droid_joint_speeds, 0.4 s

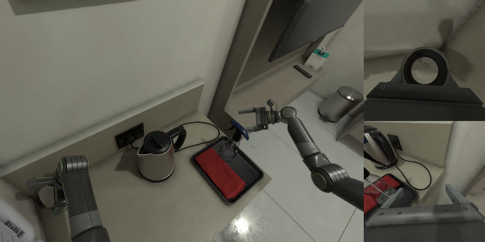R joints 50 3 52 60 -72 -66, 713 8 840, 26 82 -50, 95 -31 0, 110. L joints 15 65 61 30 -89 85, 395 779 799, -16 49 -86, 95 31 0, 77. Torso joints 621. Camera 148 446 1531, 63 -15 -76, -10 -99 11

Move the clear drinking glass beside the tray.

[0.00, 0.00, 0.00, 0.00, 0.00, 0.00, 0.00, 0.01, 0.00, 0.03, 0.00, -0.04, 0.01, 0.33, 0.000]
